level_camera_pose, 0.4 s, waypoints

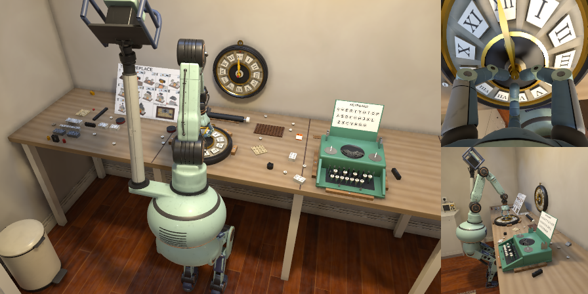R -116 1015 1433, 0 100 1, 55 1 -84, 20, tips 0 -18 132, 15 9 132, -15 9 132. Base. Camera 1858, -1 60 80, 100 2 0
R471754608500600501555501416020t500500500i500500500m500500500 B500500500

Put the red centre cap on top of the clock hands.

R471753608500600501555501416023t500499500i501501500m498501500
